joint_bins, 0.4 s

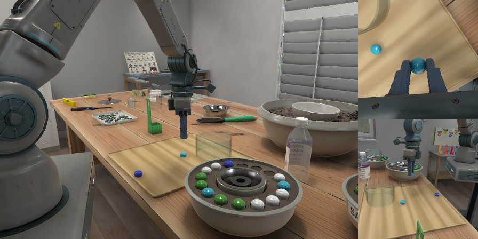R joints -38 35 3 106 -3 40 59, 439 328 130, 0 0 -100, -26 -97 0, 23. Torso joints 437. Camera 235 -447 398, 23 94 -27, 97 -25 -2

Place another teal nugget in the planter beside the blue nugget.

168 119 130 129 129 136 101 0 128
